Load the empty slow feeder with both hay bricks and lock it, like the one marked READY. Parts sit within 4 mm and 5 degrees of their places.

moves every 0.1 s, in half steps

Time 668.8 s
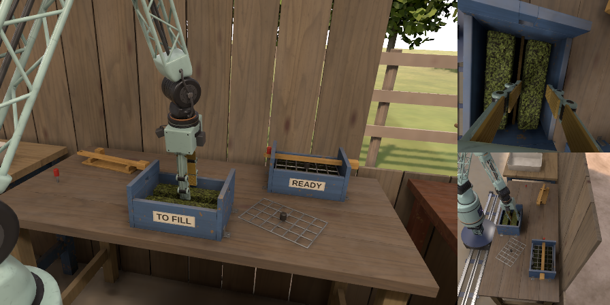C522 R473620480503598519518481596065e438433418

R501500506
hold
R500500502
hold
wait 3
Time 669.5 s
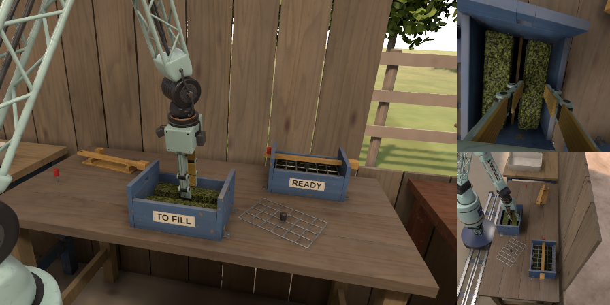C522 R473620481503598519518481596055e438433418

R500478498
R502456496500502500493
R509434495498502500500
R526430495496504500500
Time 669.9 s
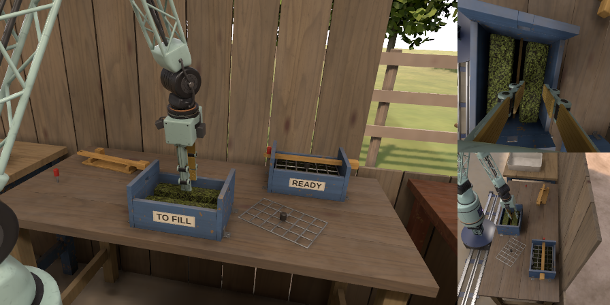C522 R473612480504598519519481596048e433430412

R553432492496508502500
R579440488494512503500
R597450488492516503500
R601456488492518501500
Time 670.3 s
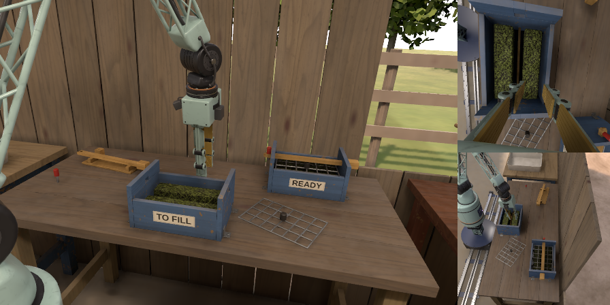C522 R489598478503599515527485595048e435427404

R605468485492518501500
R607478485492518499500
R611494485492518499500
R609510485492518499500
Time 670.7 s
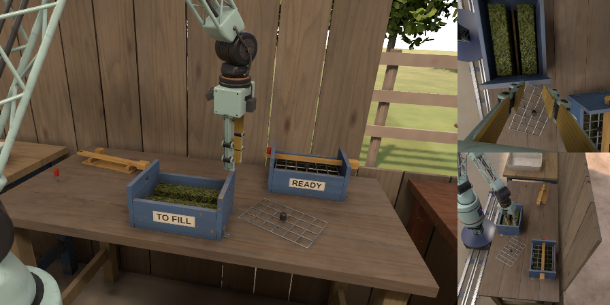C522 R511592475502600509540491591048e445431405

R605530487492516499500
R599548488492516499500
R593564489494516499500
R587572487494514499500
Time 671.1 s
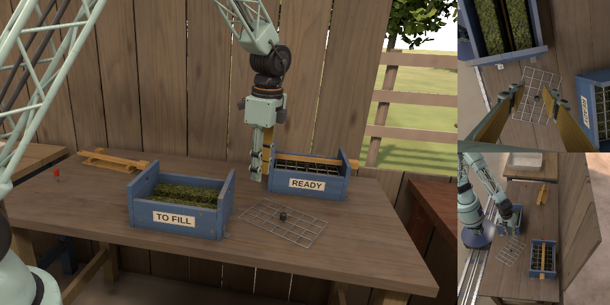C522 R533601472500600504550497586048e463441412

R579574488496514498500
R571574491496512498500
R557564491498510496500
R545554492498508496500
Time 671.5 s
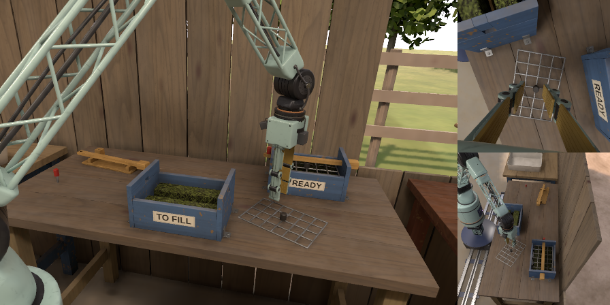C522 R548616470498600500558501582048e478453417

R532538494
R518526498500502498500
R506508499
R502502500
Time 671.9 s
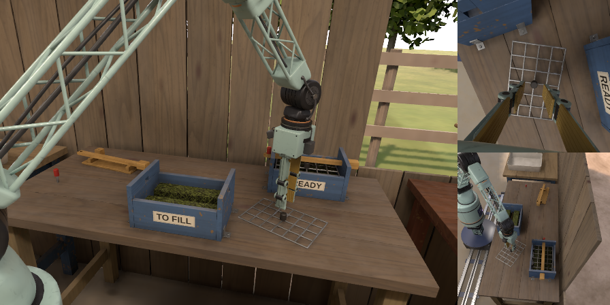C522 R552622469498600500560501580048e483457419

hold
hold
R500522502500500498500
R500542502
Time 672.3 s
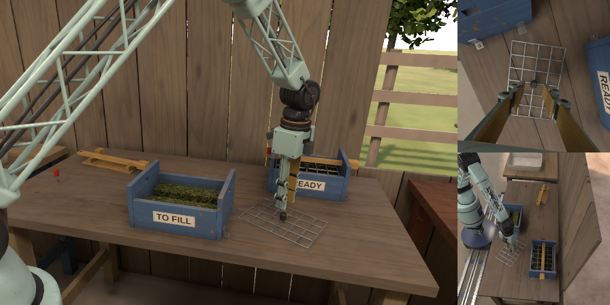C522 R552623469500600500560500580048e483457420

R500556500
R500550498
R500538500
R500526500
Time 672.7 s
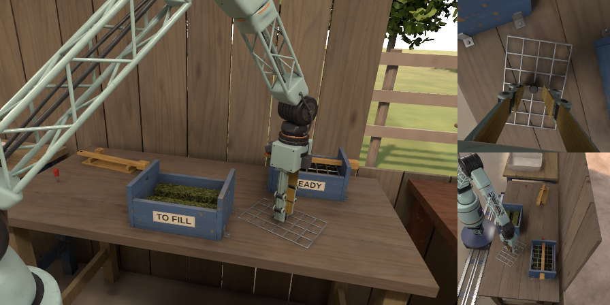C522 R552634469500600499560501580048e488462423

R500512500
hold
hold
R500498500500500498464
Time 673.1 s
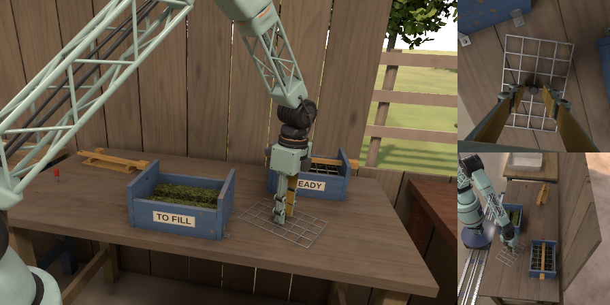C522 R552635469500600500560500580048e488463423

hold
hold
hold
hold
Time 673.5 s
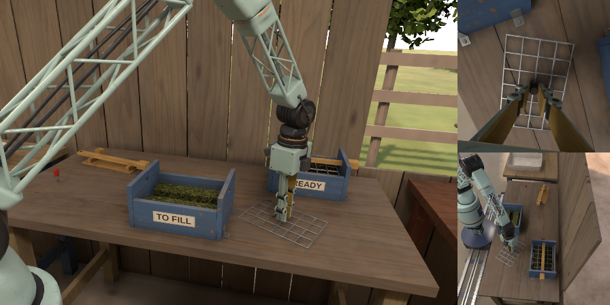C522 R552635469501600500560500580021e488463423

hold
hold
hold
R500478500
R500452500
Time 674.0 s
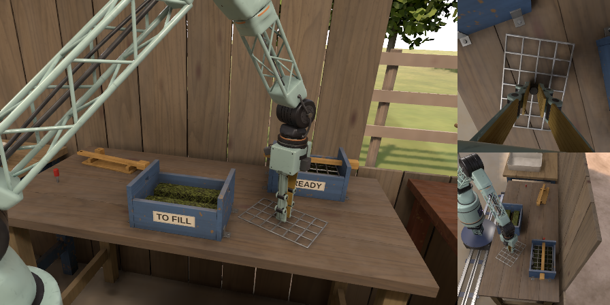C522 R552634469501600499560500580021e487462423

R500418500
R498400500
R492388501
R488388501500498502500
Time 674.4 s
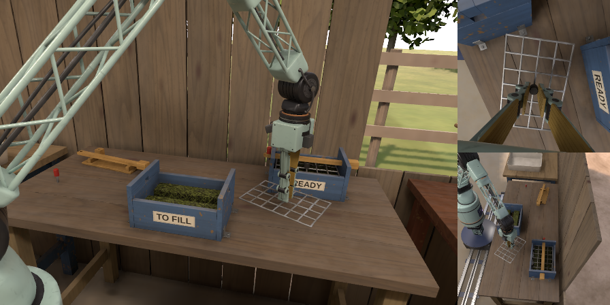C522 R552614469501600500560499580021e478452417

R478392501500496502500
R468396500500494502500
R448406502498492500500
R430422502498490500500
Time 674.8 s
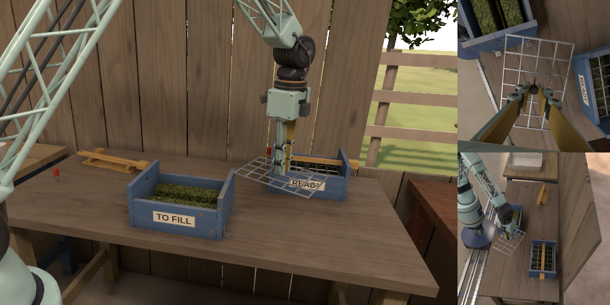C522 R545592469501600500556499583021e465441410

R408450503498486502500
R396476503500484502500
R392496503500482504500
R389504501498482504500
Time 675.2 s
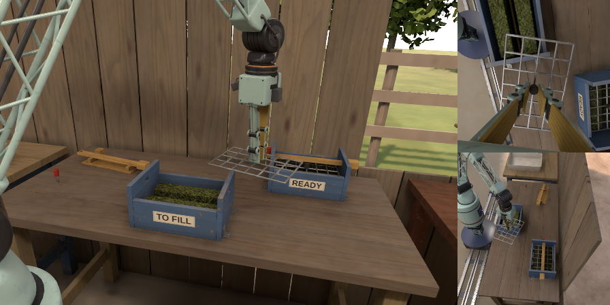C522 R523585470503600500546498589021e449432405

R390510503498482504500
R390514503498484504500
R390514503501484506500
R390518503501482506500
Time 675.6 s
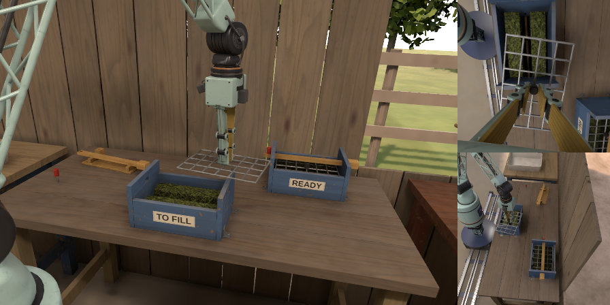C522 R499588471502600500534499594021e437428403

R394516503500482504500
R400518502498484504500
R413516500499486506500
R432514502501490506500
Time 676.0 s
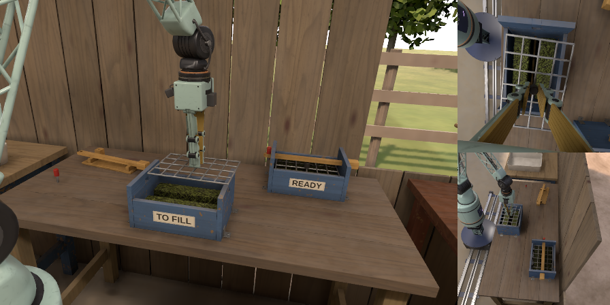C522 R478592471502600500522500597021e427425402

R454508502501494506500
R472504501500496504500
hold
R498500500
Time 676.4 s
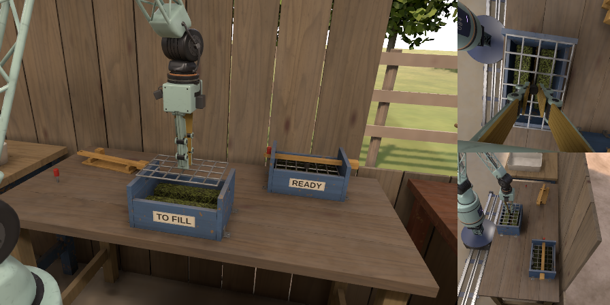C522 R471593471501600500519500598021e425424402

hold
hold
R500518498
R498538498500498500500
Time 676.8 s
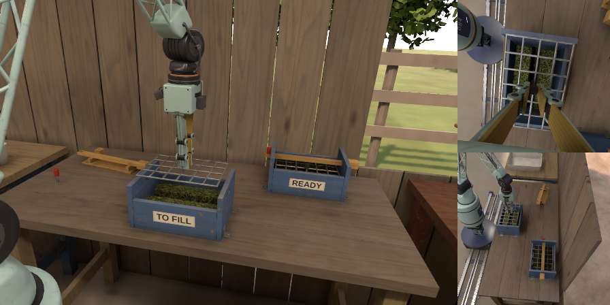C522 R471594471500600500519500598021e426425403

R500556500
R500562498
R500564498502500498500
R500556498
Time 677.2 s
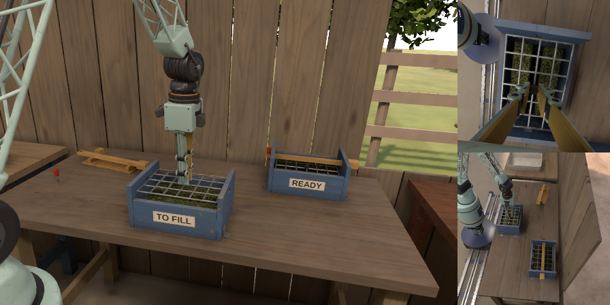C522 R471608471500600500518500598021e431429412

R498544500
R500532500
R500520500
R500516500500500500523
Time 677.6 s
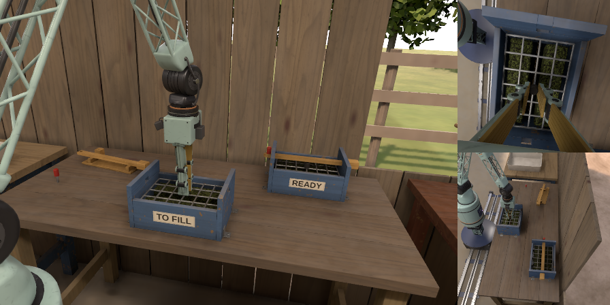C522 R471616471501600501518499598021e435432417

hold
R500502498
hold
hold
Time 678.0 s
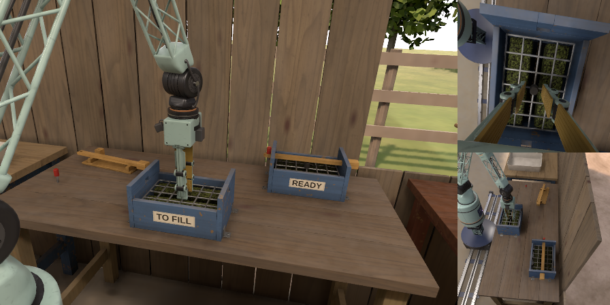C522 R471617471501600501518499598044e435433418

hold
hold
hold
R500478502
R499454506500500502516
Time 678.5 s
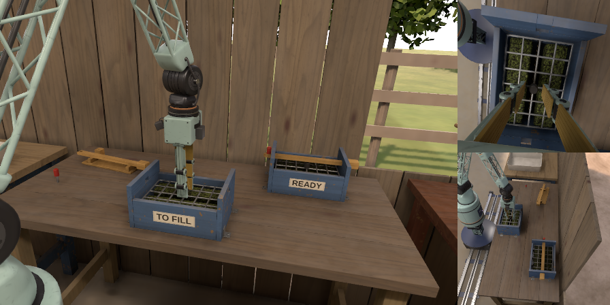C522 R471614471501600501518499598044e435432417

R491442529500502504500
R485450562500502504500
R477468589499502506500
R472484602501502508500
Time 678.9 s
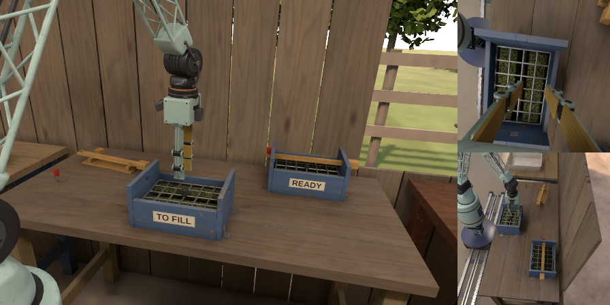C522 R467605485498600501520500598060e430430416

R471498610503504510500
R469498609503504510500
R465498611505504509500
R463498609505504509500
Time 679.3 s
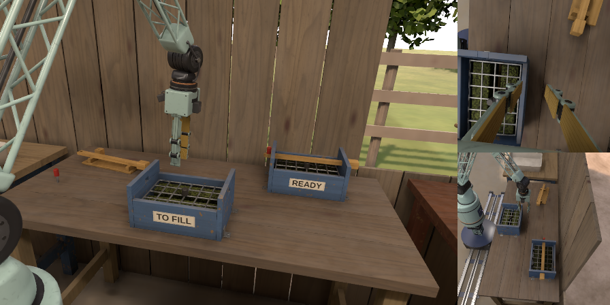C522 R460604508492600501523501597060e430437429

R458498606505504511500
R450502603507504511500
R436510590508506513500
R421518578508506515500
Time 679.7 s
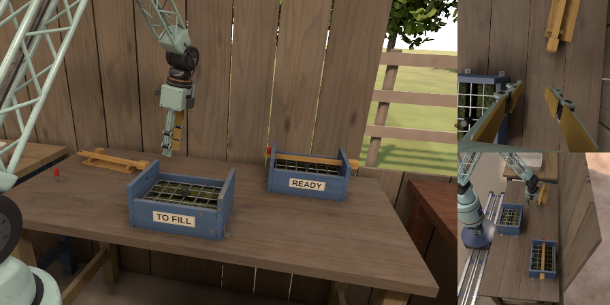C522 R448604529485599503526502597060e429443442

R414528569508506517500
R409530561508506517500
R410532557510508517500
R411532551510508517500
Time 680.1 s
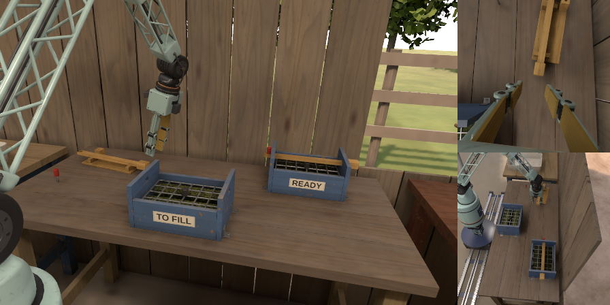C522 R429611541475597507531501595060e425449451

R424528541508506515500
R442522533505504511500
R460516523505504509500
R475512513505502507500
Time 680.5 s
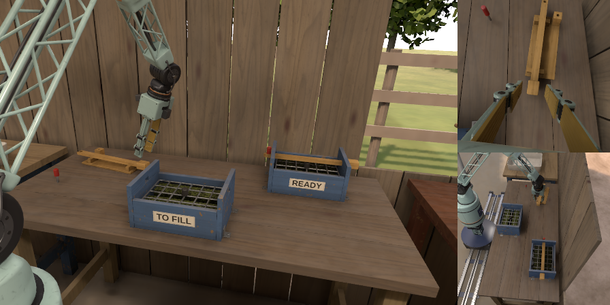C522 R418615548469595510533501594060e422453457

R489506505
hold
hold
hold
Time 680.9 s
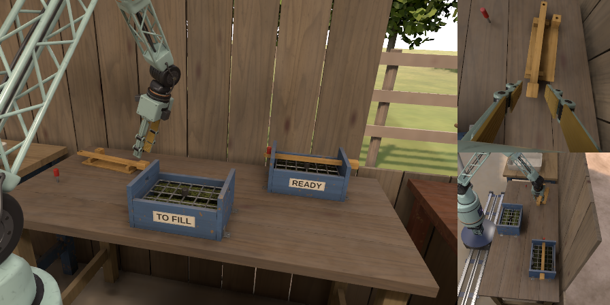C522 R417616548468594511533500594060e422453457

R500516500
R500534498
R500548498
R500548498
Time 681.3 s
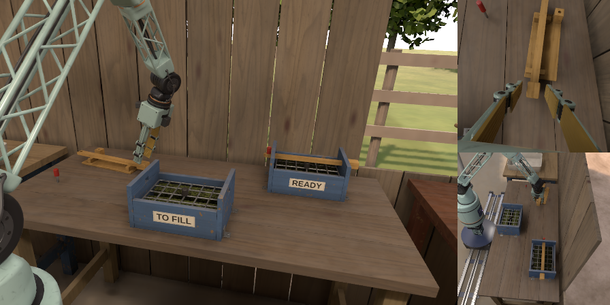C522 R417623548467594511533500594060e423456461

R500546500
R500542500
R500530500
R500518500
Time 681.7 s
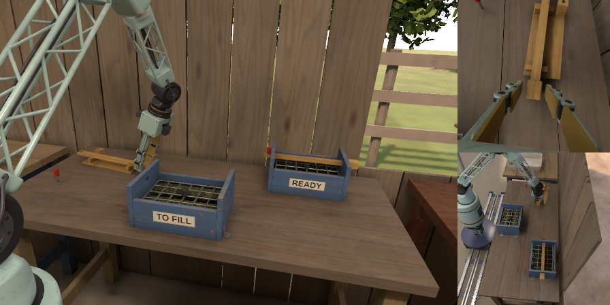C522 R417631548467594511533500594060e424461465

hold
hold
hold
R500500500500500500464
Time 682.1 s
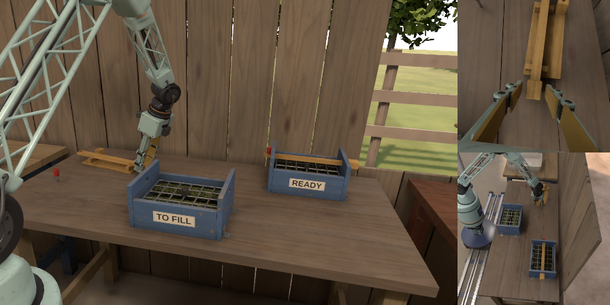C522 R417632548467594511533500594060e424461466

hold
hold
hold
hold
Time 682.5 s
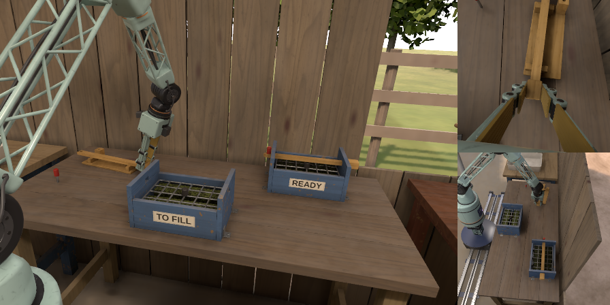C522 R417632548467594511533500594035e424461466

hold
hold
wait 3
R509480495
R521460489
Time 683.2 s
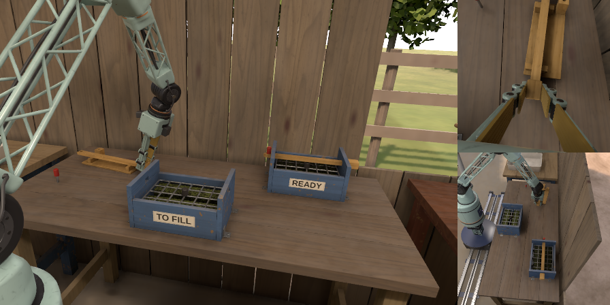C522 R418630548468594511533500594035e424460465

R548448478
R575452467
R592460459498498502500
R597468456
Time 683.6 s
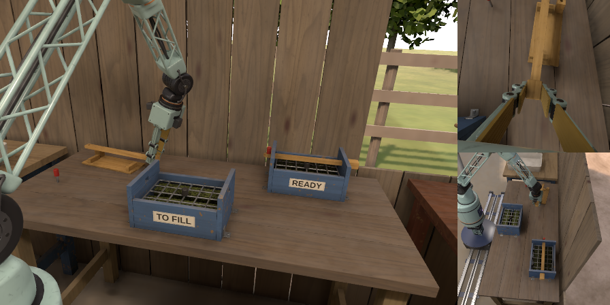C522 R432620541467594512533499594035e431454456

R597474456498496500500
R599474456
R599474456
R599476454498498498500
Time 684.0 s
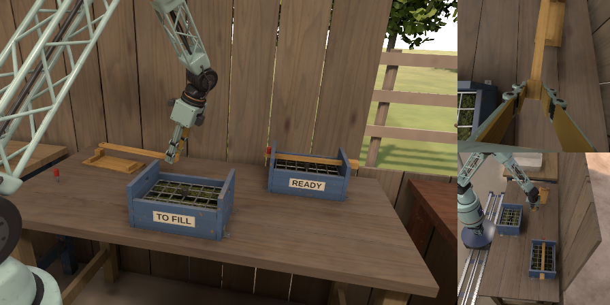C522 R453614531467594511531500595035e443452448

R597474454
R597474456498498498500
R599474456498498500500
R597476456498496500500
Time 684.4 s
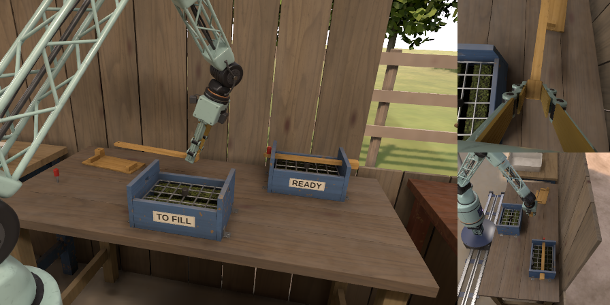C522 R475608521466594510529500596035e453451440

R597476456
R597476456500498498500
R599474456500498498500
R599474456
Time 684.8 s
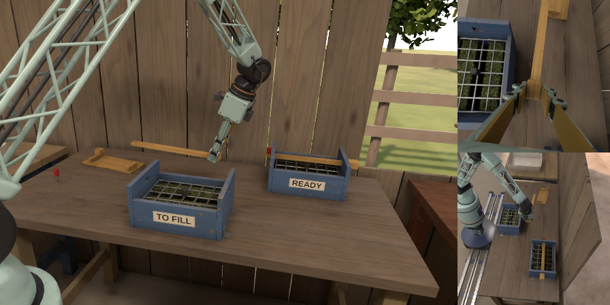C522 R496603512466594510528499596035e463452433

R599474456498498498500
R599476456
R599476456498496498500
R597478454
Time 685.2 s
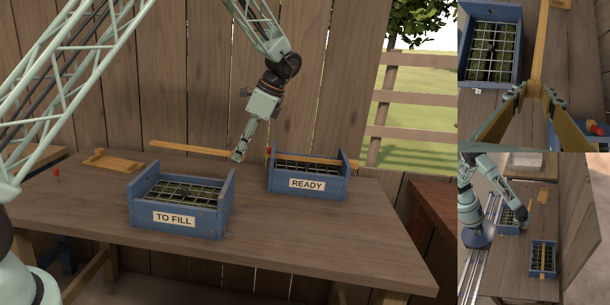C522 R518597502466594509526500597035e473454427

R597480452500498500500
R599482452500498500500
R599484450
R596490448500498498500
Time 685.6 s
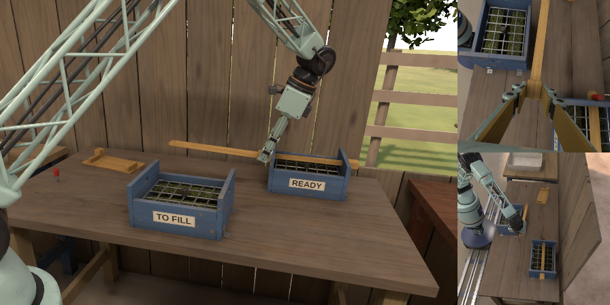C522 R539593491466594508524500597035e484459422

R596492444500498498500
R596494444500498498500
R594498442
R594502440498498500500
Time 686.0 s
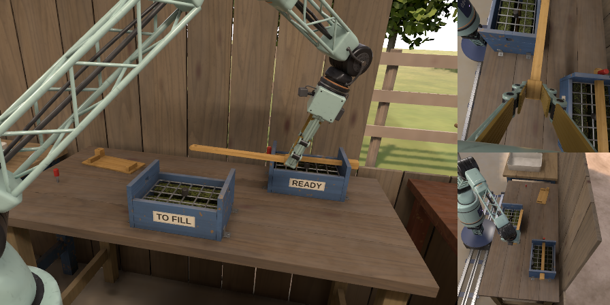C522 R559591479466594508522500597035e495465416

R591506437
R589510437500498498500
R589512433
R587516433500498498500
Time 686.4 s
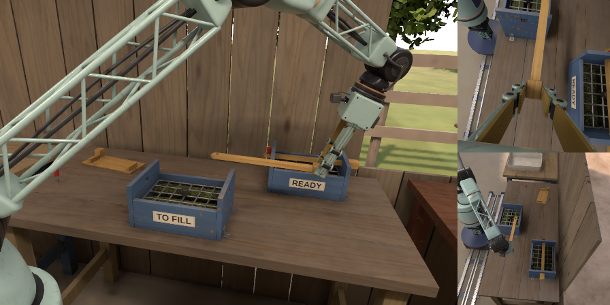C522 R579592465466594508521500598035e507474410

R587524433
R583532436498498500500
R579546440500498498500
R570560447500498498500
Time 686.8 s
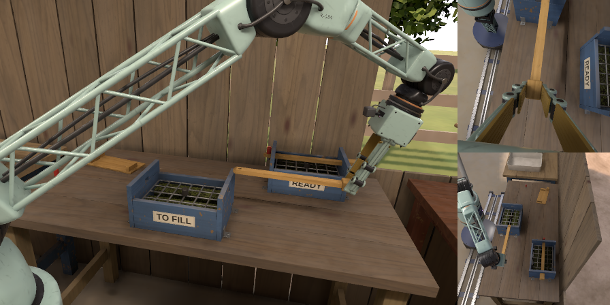C522 R597599451465594507519500598035e521487404

R544568464
R516566484
R482544500
R463518509
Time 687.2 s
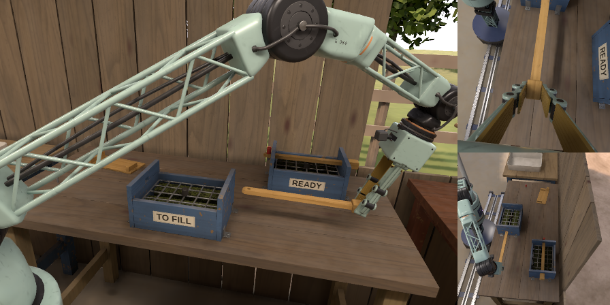C522 R602612446465593507519500598035e526494403

R461502509
R473500507
hold
R498500500
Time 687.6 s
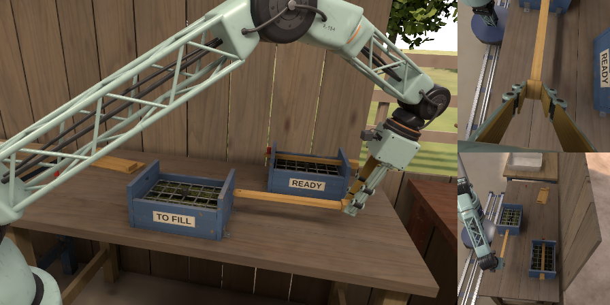C522 R596612447467594506519500598035e521488404

hold
hold
R500498500
R496498502500498502500
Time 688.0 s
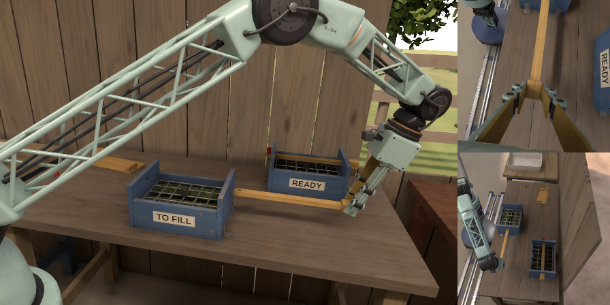C522 R596612447466594506519500598035e522488403

R490498503
R489498505
R488496503500498502500
R490498503
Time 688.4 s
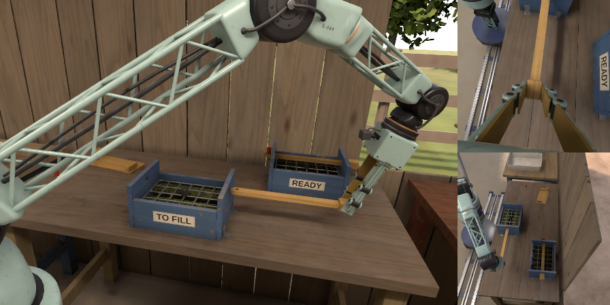C522 R594612448466594506518500598035e521487404

R492500501
R492500501
R492498503
R490498503
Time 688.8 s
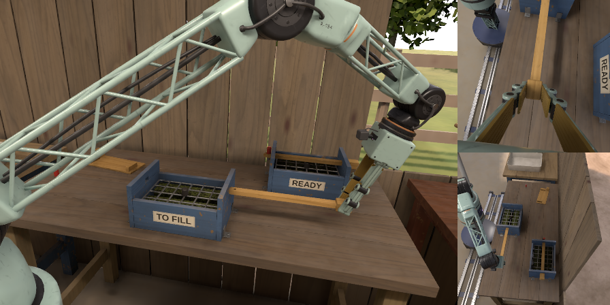C522 R592612448465594506517500598035e520486404

R492498501
hold
hold
hold
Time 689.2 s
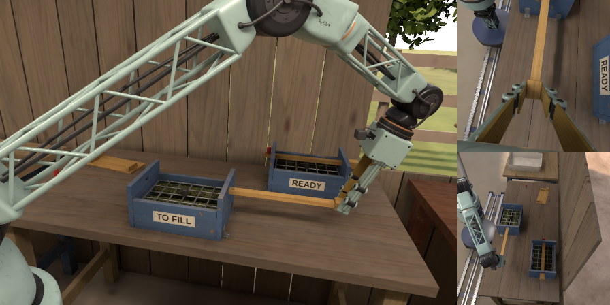C522 R591612449466594506518500598035e519485404

R478500505
R455500510
R431498514
R417496516498500502500
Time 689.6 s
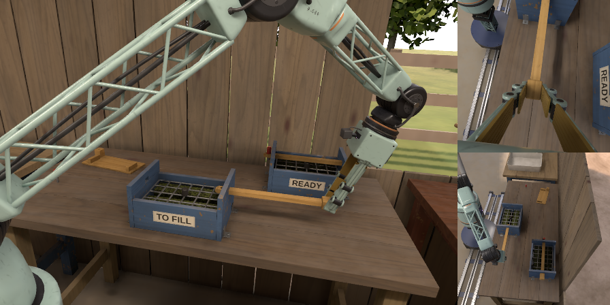C522 R580612451466594506518500598035e514479405

R409496515
R407498517
R405498517
R407496517
